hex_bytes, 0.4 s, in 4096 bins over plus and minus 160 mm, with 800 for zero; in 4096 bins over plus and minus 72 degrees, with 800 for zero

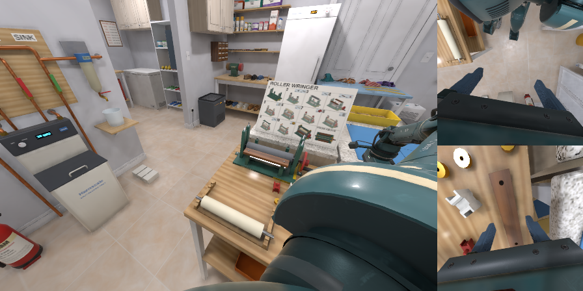R 602 462 428, 0 100 1, 49 0 87, 64. L -241 92 15, 0 100 0, -78 0 -62, 110. Base. Head -39 34. Camera 510, 0 57 82, 100 0 0

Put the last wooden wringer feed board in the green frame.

7FB7F698280F7FD80E6A1800800800800800800000800800800800800
